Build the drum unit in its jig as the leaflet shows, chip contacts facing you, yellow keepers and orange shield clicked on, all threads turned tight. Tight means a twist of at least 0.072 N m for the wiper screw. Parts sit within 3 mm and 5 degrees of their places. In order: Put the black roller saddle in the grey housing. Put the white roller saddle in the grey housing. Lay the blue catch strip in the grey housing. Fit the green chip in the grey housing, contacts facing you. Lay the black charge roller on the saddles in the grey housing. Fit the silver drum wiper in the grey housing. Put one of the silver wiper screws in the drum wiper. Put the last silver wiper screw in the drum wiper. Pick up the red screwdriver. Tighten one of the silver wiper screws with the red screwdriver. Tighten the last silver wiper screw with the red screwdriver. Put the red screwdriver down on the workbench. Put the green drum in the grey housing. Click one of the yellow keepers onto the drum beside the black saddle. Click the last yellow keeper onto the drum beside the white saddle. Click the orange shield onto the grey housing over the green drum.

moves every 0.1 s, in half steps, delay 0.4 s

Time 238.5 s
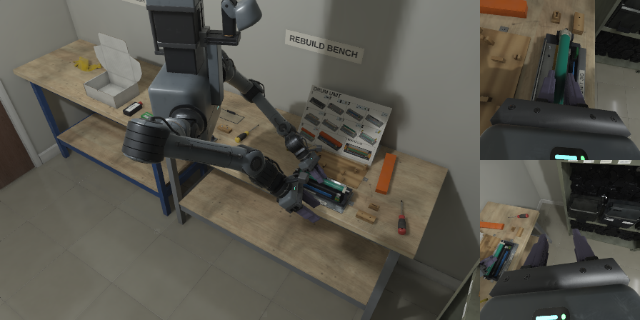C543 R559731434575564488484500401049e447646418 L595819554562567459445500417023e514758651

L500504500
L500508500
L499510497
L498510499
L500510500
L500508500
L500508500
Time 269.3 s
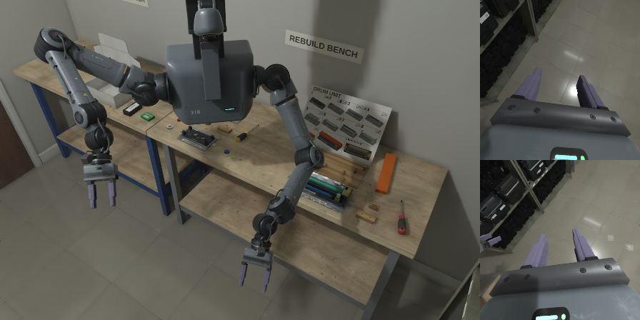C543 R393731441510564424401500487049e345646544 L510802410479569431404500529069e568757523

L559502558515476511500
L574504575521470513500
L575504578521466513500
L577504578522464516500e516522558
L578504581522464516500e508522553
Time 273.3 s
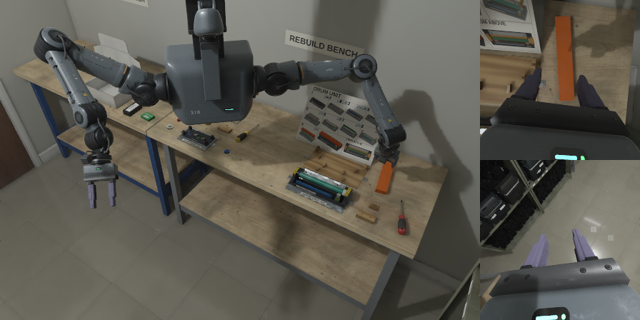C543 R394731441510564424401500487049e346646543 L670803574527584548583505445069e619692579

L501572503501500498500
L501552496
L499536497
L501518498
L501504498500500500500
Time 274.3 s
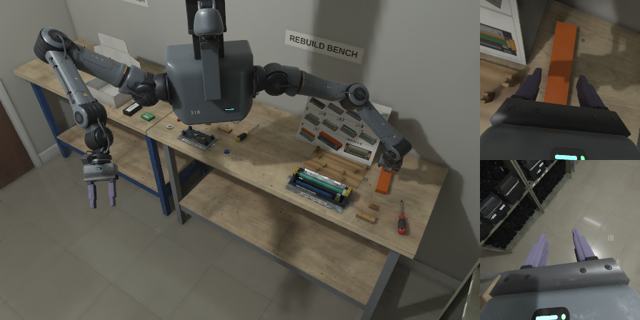C543 R393731441510564424401500487049e346646543 L679825582526580554590500457069e616720576

L506538515
L503542511
L503532503
L502518501
hold
hold
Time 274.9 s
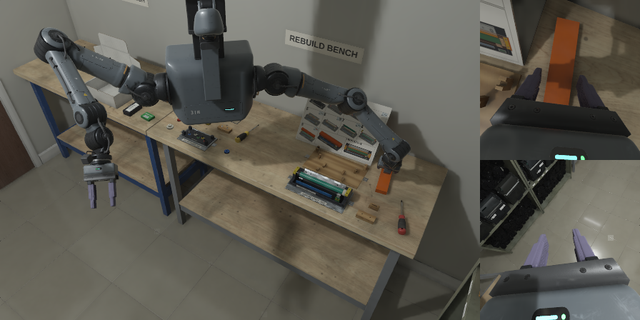C543 R393731441510564424401500487049e346646543 L679832584526580554590500457069e614727573

hold
L500500500500500500460
L500500500500500500460
L500500500500500500460
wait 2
L500500500500500500460
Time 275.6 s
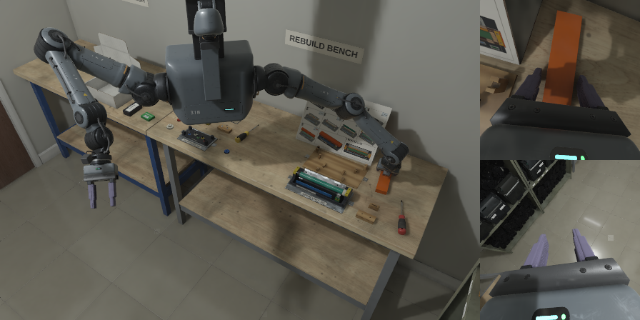C543 R393731441510564424401500487049e346646543 L680834584526580554590500457069e613729572

L500500500500500500490
L500500500500500500490
L500496500500500500490
L500470500
L500438500
L497414497498504499500
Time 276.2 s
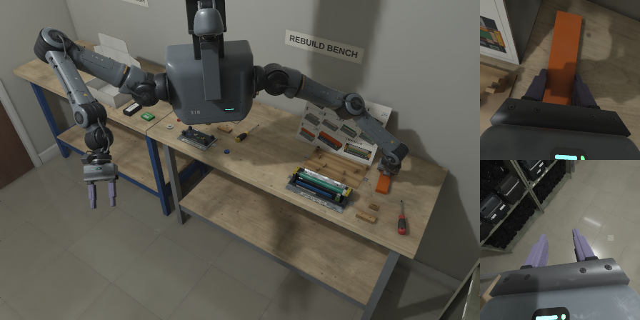C543 R393731441510564424401500487049e346646543 L680834584526580554590500457050e613729572

L485410493497510501500
L463436485498524506500
L440468478496536507500
L423486472493542508500
L413494469492548510500
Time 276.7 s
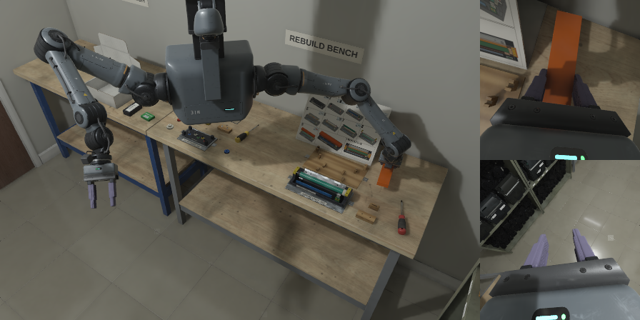C543 R394731441510564424401500487049e346646543 L678817584529580552588499453050e618708579

L406500465492554512500
L402502465492556512500
L403502463492556510500
L403502463494556506500
L403502463496558501500
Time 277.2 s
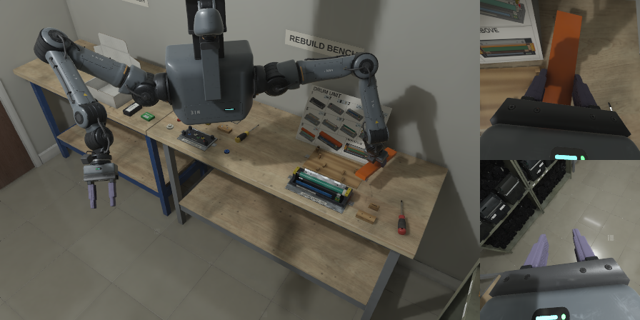C543 R393731441510564424401500487049e346646543 L657812576540585532560502420050e618682577

L403500461496558494500
L407500463496554492500
L417500466497550491500
L423500470499546491500
L433500473499540491500
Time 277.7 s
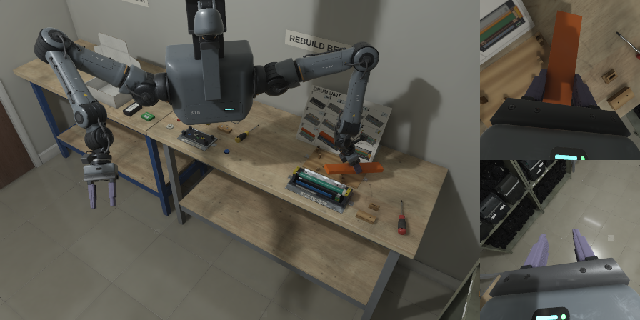C543 R393731441510564424401500487049e346646543 L629812566548588503509499400050e617676575

L444500477498534493500
L448500478498530493500
L451502477496532492500
L448504478496532492500
L456506481499528491500
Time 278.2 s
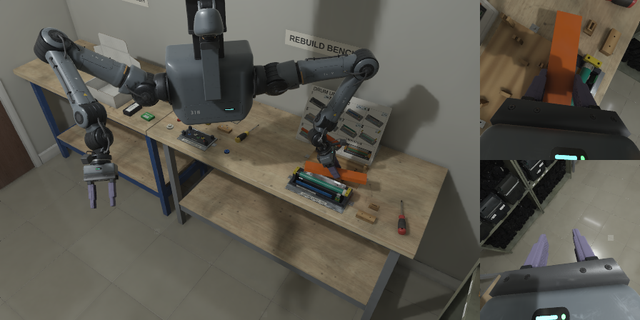C543 R393731441510564424401500487049e346646543 L610812559552584483471498404050e618684575

L473514487498518493500
L489516490497510497500
L496508494
L499502497
hold
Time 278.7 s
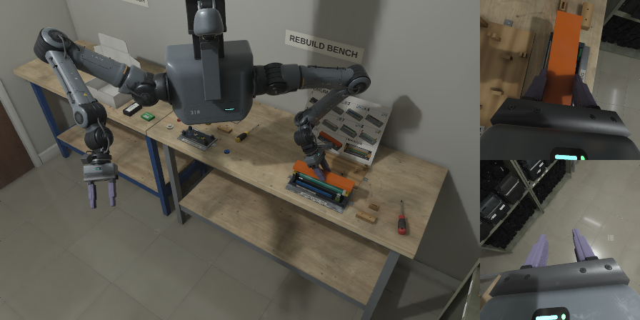C543 R393731441510564424401500487049e346646543 L596813555550581469447500415050e618706586

hold
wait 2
L503504499
L505508497
L503510499
L500510500
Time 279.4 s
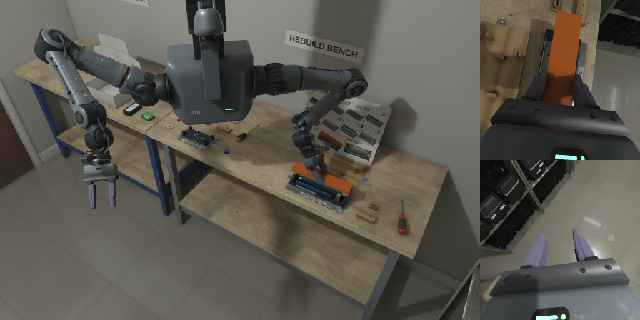C543 R393731441510564424401500487049e346646543 L595815554550580466445500417050e617711589

L498510499
L501508498
L500510500
L500510500
L500510500
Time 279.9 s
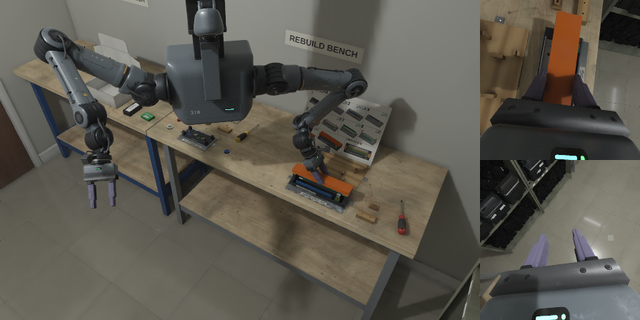C543 R393731441510564424401500487049e346646543 L596818554550580467445500417050e616712589

L500510500
L500510500
L501510498
L500512500500500500500
L500516500
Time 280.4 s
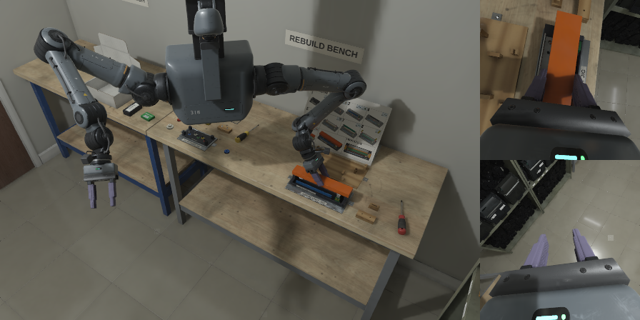C543 R393731441510564424401500487049e346646543 L596820554550580466445500417050e616714590

L500520500
L501524498
L500500500
hold
hold
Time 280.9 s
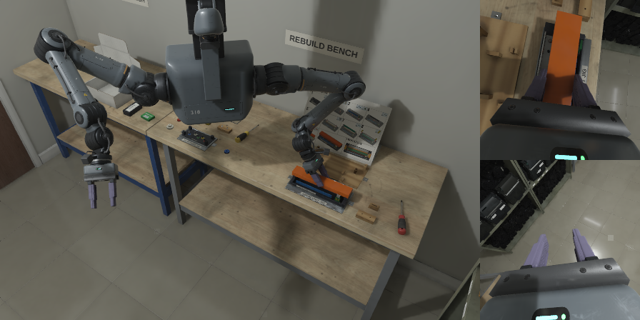C543 R394731441510564424401500487049e345646543 L596821554550580467445500417050e615716590

L501500498
hold
hold
hold
hold
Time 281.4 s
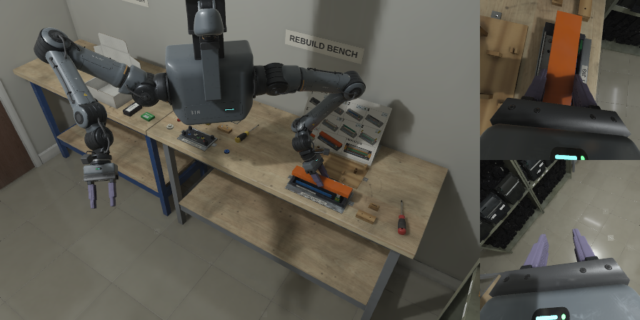C543 R393731441510564424401500487049e346646543 L596821554550580467445500417050e615715590

hold
hold
hold
hold
L501500498500500500513
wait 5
L503488499
L508454496
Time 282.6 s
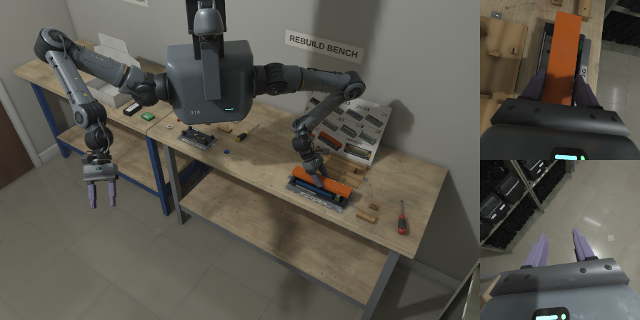C543 R393731441510564424401500487049e346646543 L596821553550580467445500417063e616715590

L515428492
L526426485
L532438481
L527454482
L518468489
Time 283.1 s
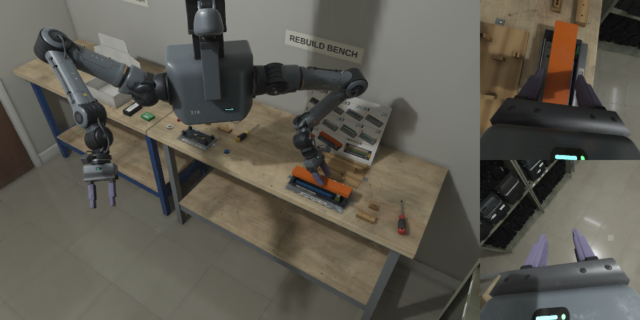C543 R393731441510564424401500487049e346646543 L597814553550580467445500417063e617711588

L508486496
hold
hold
L500500500
hold
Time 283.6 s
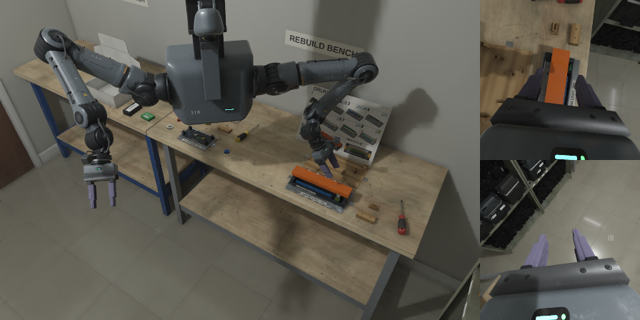C543 R393731441510564424401500487049e346646543 L603801549550580467445500417063e619688576

hold
hold
hold
hold
hold
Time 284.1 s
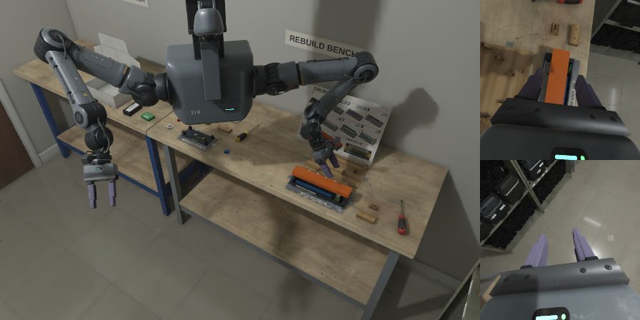C543 R393731441510564424401500487049e346646543 L603801549550580467445500417063e619687575

hold
hold
hold
hold
hold
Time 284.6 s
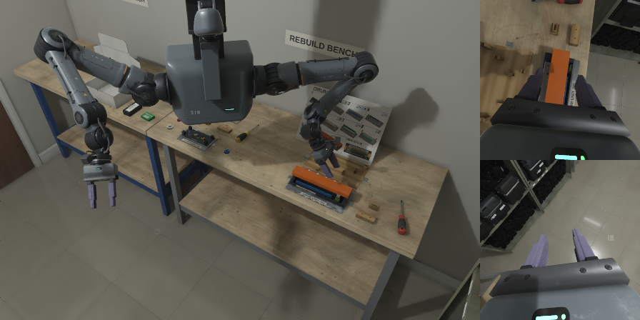C543 R393731441510564424401500487049e346646543 L603801549550580467445500417063e619687575

done
